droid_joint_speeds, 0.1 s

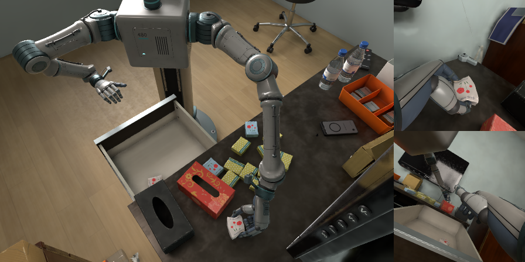R joints 102 37 -30 137 -151 132 -77, 211 -181 656, 42 66 -63, 51 40 76, 0, tips 65 96 79, 22 70 106, 5 73 112, -12 68 107, -31 62 93. L joints 94 46 47 52 12 -24 -14, 740 350 661, 27 -65 -72, -92 -38 0, 27, tips 15 -10 122, 15 -69 123, 7 -36 85, -8 -31 76, -18 -32 68. Torso joints 588. Camera 958 257 1555, -55 -7 -83, -8 100 -3

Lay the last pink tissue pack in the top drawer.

[0.00, 0.01, 0.00, 0.00, -0.01, 0.00, -0.01, 1.00, 0.000, 0.000, 0.000, 0.000, 0.000, 0.000, 0.000, 0.000, 0.000, 0.000, 0.000, 0.000, 0.000, 0.000, 0.000, 0.33, 0.14, -0.21, 0.43, -0.13, 0.21, 0.07, 0.87, 0.000, 0.000, 0.000, 0.000, 0.000, 0.000, 0.000, 0.000, 0.000, 0.000, 0.000, 0.000, 0.000, 0.000, 0.000, 0.001]
